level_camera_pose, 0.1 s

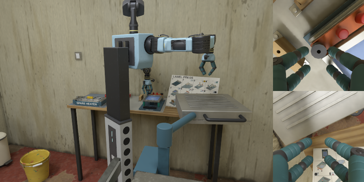R 482 211 1299, 0 100 0, -85 0 53, 21, tips 19 -18 131, 19 18 131, -19 18 131, -19 -18 131. L 98 480 1824, 0 100 0, 58 0 -82, 31, tips 19 24 131, 19 -24 131, -19 -23 130, -19 23 130. Base. Camera 1426, 0 25 97, 100 2 0
R620553575500600500415500553021t500500500i500500500m500500500r500500500 L525620706500600500558500418031t500500500i500500500m500500500r500500500 B500500500

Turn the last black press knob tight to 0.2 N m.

R620553575500600500415500553020t500501500r500501500 L527620704500600500595500469032m500499500r500502501
